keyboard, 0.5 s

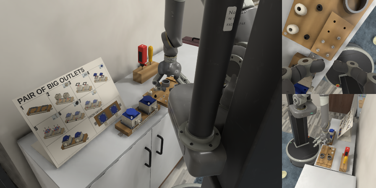R 134 592 857, 0 100 0, 98 0 -19, 15, tips 0 -20 157, 30 124 157, 0 18 160, -30 124 157. Base. Camera 674, 0 58 81, 100 1 0

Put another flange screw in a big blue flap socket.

> d29 f54 w31
